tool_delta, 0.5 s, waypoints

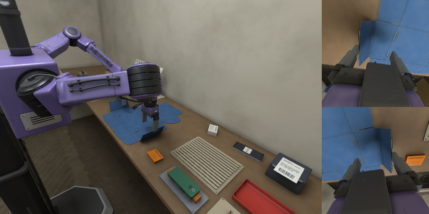R -39 483 713, -1 100 1, 62 2 -78, 94. L -262 483 995, 1 100 -1, 62 -2 -78, 94. Base. Camera 563, 2 46 89, 100 -5 0

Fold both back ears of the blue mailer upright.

R558490491503500500500 L558509492498500500500 B500500500
